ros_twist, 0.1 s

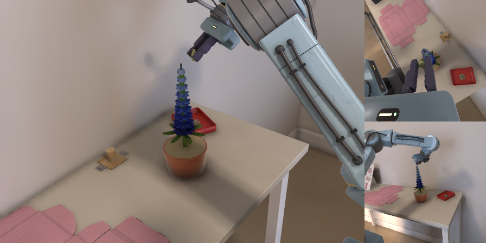R 597 -138 320, 32 70 -64, 91 -41 1, 14. Camera 64 521 665, 56 -64 -53, -77 -64 -4

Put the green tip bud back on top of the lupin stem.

twist: {linear: {x: 0.009, y: -0.001, z: 0.023}, angular: {x: 0.00, y: 0.00, z: 0.00}}
gripper: {position: 0.008}
